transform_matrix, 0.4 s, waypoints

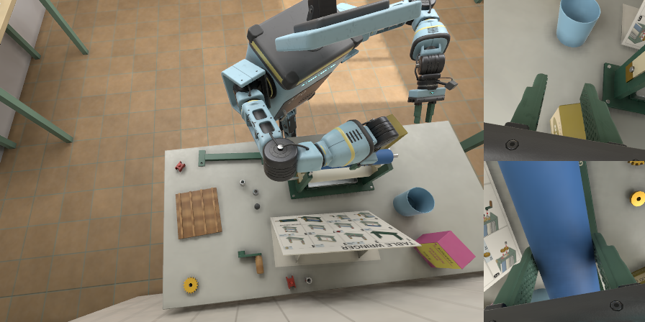R 431 -76 1133, 0 -1 -100, -86 51 0, 54. L 479 283 1125, 66 -38 -64, -50 -87 0, 36. Base. Camera 473 -591 1962, -31 21 -93, 59 81 -2
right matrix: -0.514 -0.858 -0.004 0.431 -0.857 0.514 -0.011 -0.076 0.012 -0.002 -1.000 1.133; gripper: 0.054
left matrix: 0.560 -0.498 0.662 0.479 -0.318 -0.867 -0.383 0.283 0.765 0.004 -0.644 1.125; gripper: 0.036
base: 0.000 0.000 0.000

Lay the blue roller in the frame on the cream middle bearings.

right matrix: -0.496 -0.868 -0.009 0.430 -0.868 0.496 -0.020 -0.083 0.022 -0.003 -1.000 1.092; gripper: 0.044
left matrix: 0.559 -0.498 0.663 0.478 -0.318 -0.867 -0.384 0.282 0.766 0.004 -0.643 1.126
